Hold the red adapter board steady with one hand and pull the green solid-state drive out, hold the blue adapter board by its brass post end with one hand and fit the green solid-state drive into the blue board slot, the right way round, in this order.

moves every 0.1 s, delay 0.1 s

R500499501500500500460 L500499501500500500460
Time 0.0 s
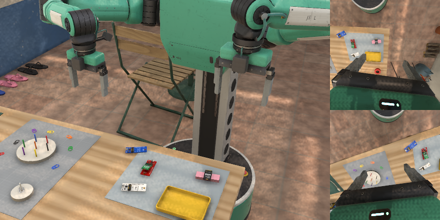C531 R440630495500600500588500452110e394588576 L546607441500600500587500451110e630566480

R501501501501503499460 L497502502500504500460
R503503502503508498460 L492506503500511500460
R506506502506516495460 L484513504500521500460
R509508502509524492476 L477520505500531500500
R510510502510529490500 L471525505499538500500e477508488
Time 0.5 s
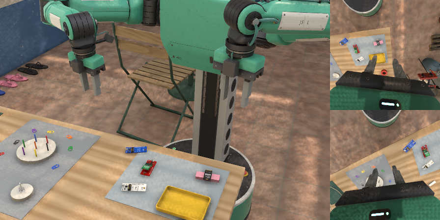C531 R441632495506600507578500437040e395589574 L541611442500600501574500432047e628567478

R512512503510532488500 L468527506499542500500e474507488
R512512504508533486500 L467528507500545500500e471511487
R512511503506533485500 L467529506500545500500e471512488
R512512503505533484500 L466529506500545500500e469514488
R512512502503533483500 L466529506499546501500e469515489
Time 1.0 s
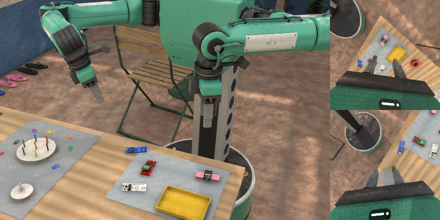C531 R447638496532594512534500406040e394596576 L525625444501600500510500401047e615572471

R512512502500533483500 L466529507500546501500e469517490
R512512503498534483500 L467529507500545500500e466517491
R512511503496534483500 L467529506499545500500e467516493
R512511503494534484500 L467529506499545501500e467518494
R512512502492533486500 L468529506500545501500e466520495
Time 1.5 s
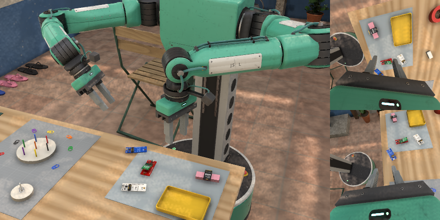C531 R454646497560577478466500406040e386608593 L505644447501600500425500433047e598580466

R513513502490533487500 L468529505500545500500e465519497
R512512501490529489500 L472526505500540500500e469516499
R511510500491523492500 L478520504499531501500
R510509499492519494500 L482516503499525501500
R512511497493517494500e502521504 L484518503500523500500
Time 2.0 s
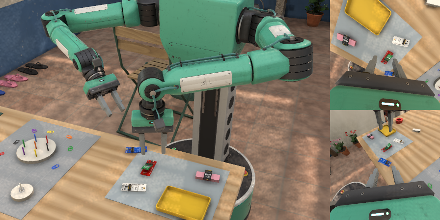C531 R459652497553560440425500434040e382613610 L491657449500600500400500494047e582589465

R513519491495511496500e507535493 L486523503500521500500
R513524485497506498500e509534484 L488526502500517501500
R510521485 L494522500500509501500
R507513490 L499515501
hold
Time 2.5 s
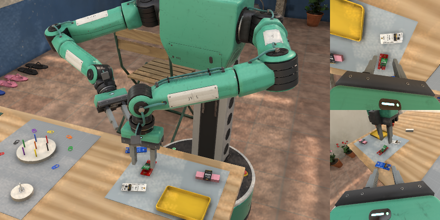C531 R466663491545551427414500448040e385626607 L483670450500600500404500528047e574596465

L501500501499500500500
hold
hold
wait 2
R502499501 L502498501
hold
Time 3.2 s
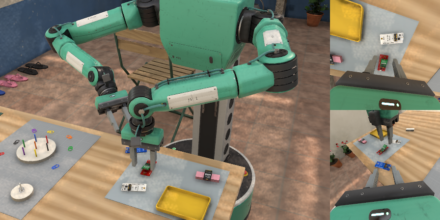C531 R466663491544551427414500448040e386628606 L483671450500600500404500528047e574597465

hold
hold
L501500501
L501502500
L501504500
L501504500
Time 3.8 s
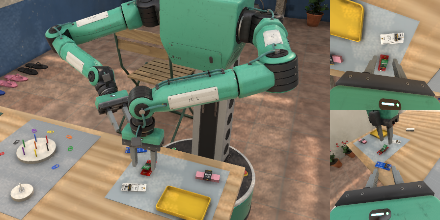C531 R466663491544551427414500448040e386628606 L484671450500600500404500528047e574597465

L501504499
L501504499
L501504500
L502504500
L502504499
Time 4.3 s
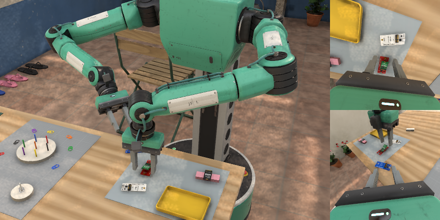C531 R466663491544551427414500448040e386628606 L484674449500600500404500528047e574599465

L501505499
L500505500
L501504501
L501504501
L501504501
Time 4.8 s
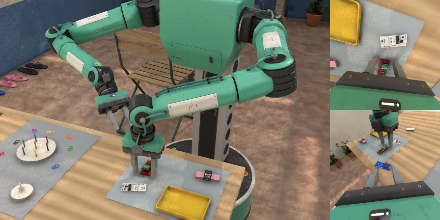C531 R466663491544551427414500448040e386628606 L484677449500600500404500528047e574600465

L501504501
L501503500
L501502500
L501502501e497501500
L501502501e497501500
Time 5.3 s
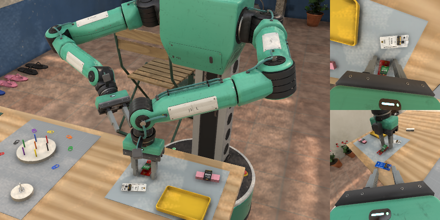C531 R466663491544551427414500448040e386628606 L484679449500600500404500528047e574602465

L501503501e497502500
L501499501e498503500
Le498503500
hold
hold
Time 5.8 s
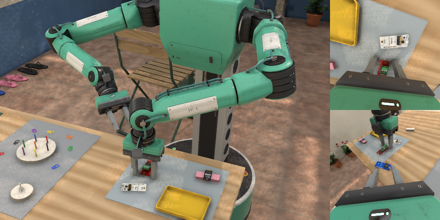C531 R466663491544552427414500448040e386628606 L484679449500600500404500528047e574602465

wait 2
L501499500500500500496
hold
L500499500500500500496
hold
L501499500500500500496
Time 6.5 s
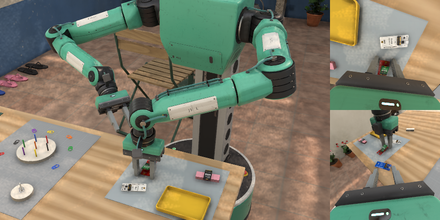C531 R466663491544551427414500448040e386628606 L484679449500600500404500528039e574602465

hold
L501499500500500501496
hold
L501499501500500500496
hold
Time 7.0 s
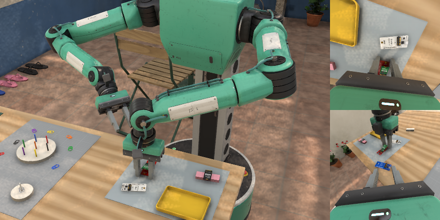C531 R466663491544551427414500448040e386628606 L484679448500600500404500528031e574602465

hold
L501490501500500500490
L502482501500498500490
L505479501500487500490
R502499500 L509482502500475500500
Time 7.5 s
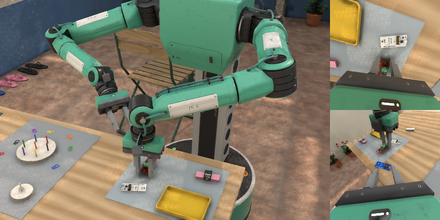C531 R466663491544551427414500448040e386628606 L484675449500600500404500527029e574600465

R505502494 L512489502500465500500e509492499
R508505486 L513496502500460500500e510495499
R513509477 L513502501501462500500e509499499
R517511471 L511507501501469500500e506503499
R518511471 L507513501500480500500e503505500
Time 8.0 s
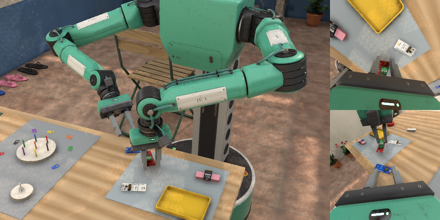C531 R469666485545551427414500448040e388630599 L489671450500600500406500466029e580597464

R515509475e513511473 L503518502500491500500
R510507482e511506480 L501515501e497511500
R507503488e508502486 L500508501e498509500
R505503496 L501506501
hold
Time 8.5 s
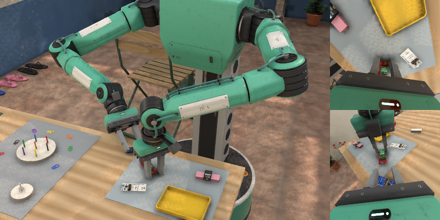C531 R476671473544552427414500448040e394635587 L491679450500600500414500449029e581600464

R500499501
hold
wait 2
R500499501 L501499501
R499499501
hold
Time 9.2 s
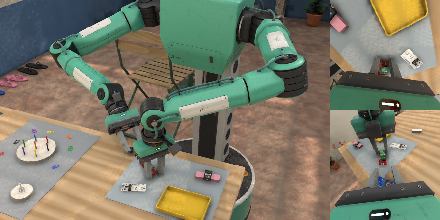C531 R477671473544552427414500448040e395636586 L491679450500600500414500449029e581600464

hold
hold
R506498494500500500495
R511498487
R516498480500499500500
R519498476
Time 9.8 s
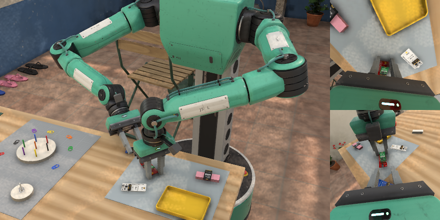C531 R479671470544551427414500448035e396636583 L491679450500600500414500449029e581600464

R518500476e515500473
R515503480
R511504485
R508504490
R505503493
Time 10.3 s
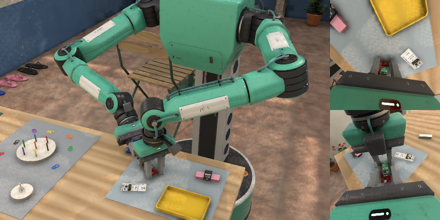C531 R487672458545552427415500447035e404637571 L491679450500600500414500449029e581600464

R504503495
hold
R501500500
hold
R501499501500499499500
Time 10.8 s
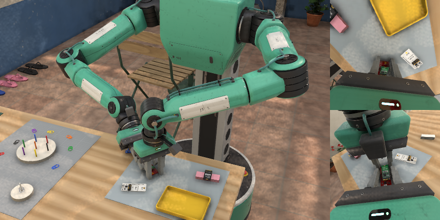C531 R489673455545552427415500448035e406638569 L491679450500600500414500449029e581600464

hold
hold
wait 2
L499499501
L499499502
hold
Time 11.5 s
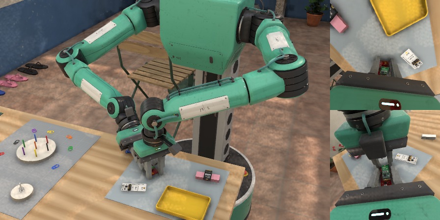C531 R489673455546551428415501447035e406638569 L491679449500600500414500449029e581600464

hold
hold
R500499501500500500493
R499500502
R498500502500501501500
R500501501
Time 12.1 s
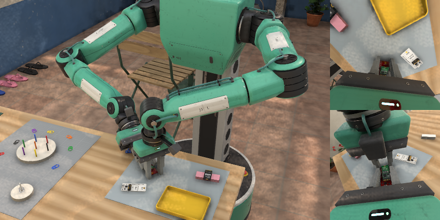C531 R488673455546551428415501447028e406638569 L491679450500600500414500449029e581600464

hold
R501501500
R501501500
hold
R501500500
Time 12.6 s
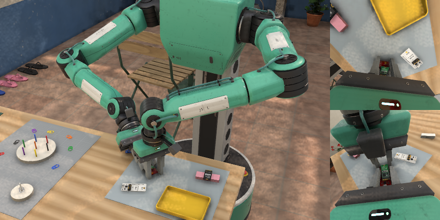C531 R488674455545552427415501448028e406639569 L491679450500600500414500449029e581600464

R501501500
hold
R500499501
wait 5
R500499502500500500496
hold
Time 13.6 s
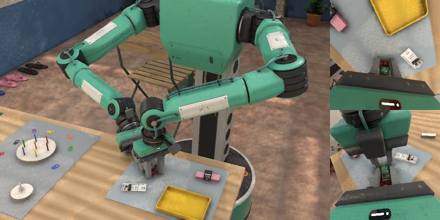C531 R489675455545552427415501448028e406639569 L491679450500600500414500449029e581600464

R500499502499500499496
hold
R501499501500500500496
hold
hold
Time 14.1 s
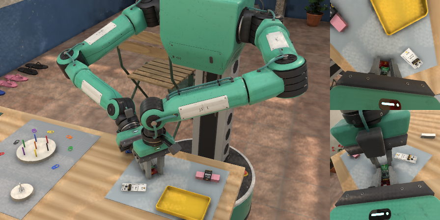C531 R488675455546551427415501448021e406640569 L491679450500600500414500449029e581600464

hold
R501499500500499500490
R502498499
R503498498
R503498498
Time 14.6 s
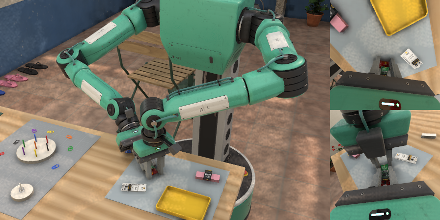C531 R489675455546551428415501447021e406639569 L491679449500600500414500449029e581600464

R503497498
R503497498
hold
R501499500
hold
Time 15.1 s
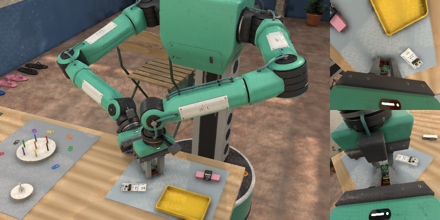C531 R490674454546551427415501447021e407639567 L491679450500600500414500449029e581600464

hold
R499494505 L501499501500500500517
R497488510
R490488521 L500499501
R483492532 L500498501
R475493542500501500500e474493539 L500491501
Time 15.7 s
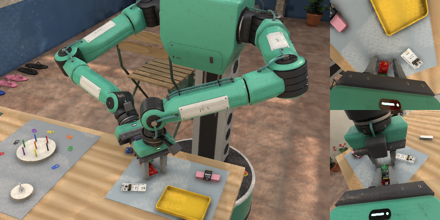C531 R486670460546551427415501447021e404638571 L491679450500600500414500449046e581600464

R470491548 L500482502
R468490551 L500470505500496500500
R469491549500499500500 L499463509500492500500
R477494533500493501500e481469531 L498473515500486500500
R485497515500488501500 L497489520500481500500e495492501
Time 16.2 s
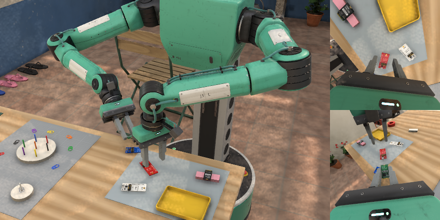C531 R470666485546551427415500447021e390633597 L490666452500600500419500442046e582595464

R487497505500486500500e492470503 L497498520500479500500e493494501
R487497504500486500500e497493505 L496498522500478500500
R490498500500482500500e504519501 L495498527500475500500
R494499496500478500500e510531491 L495499530500472500500
R495500493500475500500 L495501531500470500500
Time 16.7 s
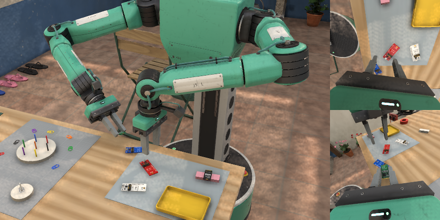C531 R463666487565552444435500424021e386625601 L487664465500600500451500413046e580591465

R493502492500471500500 L494503534500467500500
R493504491500469500500 L494506535501466500500e486500502
R493505491499471500500 L496514527501474500500e486504502
R494506493499474500500 L498521517500484500500
R496506495500479501500 L500520508500493500500
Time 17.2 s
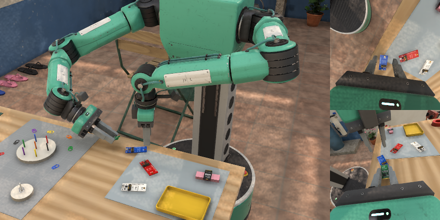C531 R459668482585551484481500402021e395634585 L484669481500600500502500400046e574590465

R497504496500483501500 L500513502
R498502497500488501500 L501506501
R499501498500492501500
hold
R500500501500499500500
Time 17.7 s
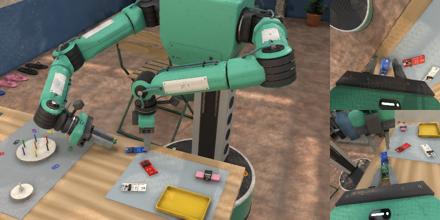C531 R457670479586551505506500400021e403634570 L484675482500600500505500400046e572594465

hold
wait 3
L501499500
R502499500
L501499500
hold
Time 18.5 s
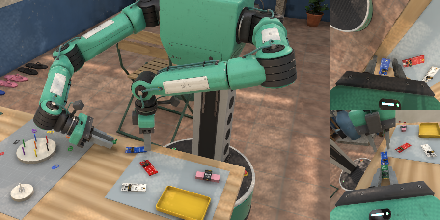C531 R457670479586551505506500400021e403634570 L484675482500600500505500400046e572594465

hold
L501499501500499500495
L500501500
L500503499
L500504499
L500504499
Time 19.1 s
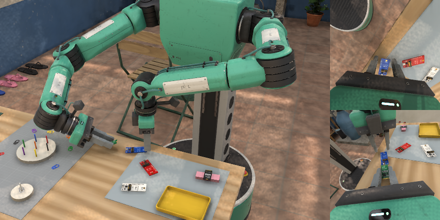C531 R457670479586551505506500400021e403634570 L484675481500600500506500400041e572594465

L500505499
L500505499
L501504500
L501502501
L501502501
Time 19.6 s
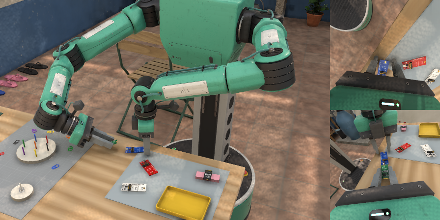C531 R457670479586551505506500400021e403634570 L484678481500600500506500400041e572596465

L500502501
L500502501
L501499501
hold
hold
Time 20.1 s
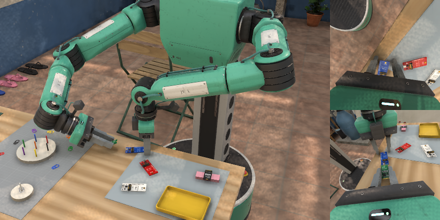C531 R457670479586551505506500400021e403634570 L484679481500600500506500400041e572597465

hold
hold
hold
L500499500500501500496
L500499501
L501499501500500500496
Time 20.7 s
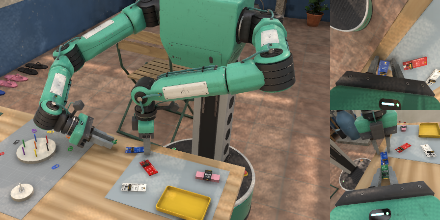C531 R457670479586551505506500400021e403634570 L484679481500600500505500400037e572597465

L501499501
L501499501500500500496
hold
L501499500500500500496
hold
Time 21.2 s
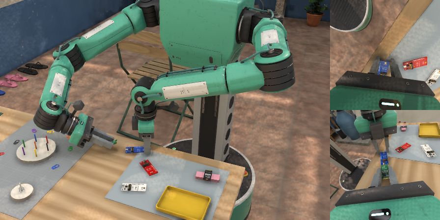C531 R457670479586551505506500400021e403634570 L484679481501600500505500400030e572597465

L500499501500500501496
L500499501
hold
R502499501 L501499501500500500490
R509500501501500500500
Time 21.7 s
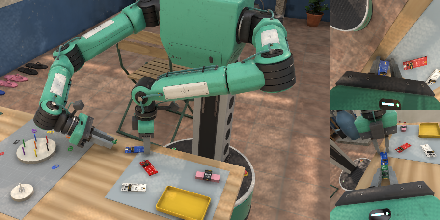C531 R457670479586551505506500400021e403634570 L484679481500600500505500400029e572597465

R518500501502499499500
R528501502503499498500
R532501502503499498500
R533501502502499498500
R531501502501499499500
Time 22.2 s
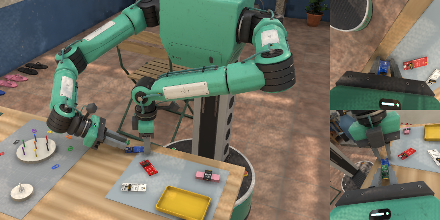C531 R469671480587549509508504400021e406636568 L484679481500600500505500400029e572597465

R524501502
R517500501
R511500501
R507501501
R504503501
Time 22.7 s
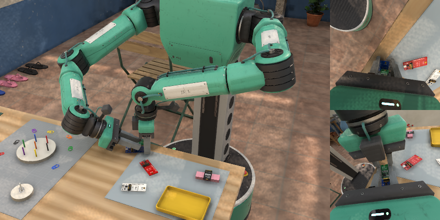C531 R479671480587548510509504400021e408638566 L484679481500600500505500400029e572597465

R503504500
hold
R501500501
R500499501500500500500
hold
hold
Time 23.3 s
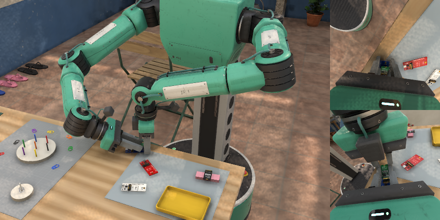C531 R480673480587548510509505400021e409639565 L484679481500600500505500400029e572597465

R502501501
R503502501
R501502501
R498501501
hold
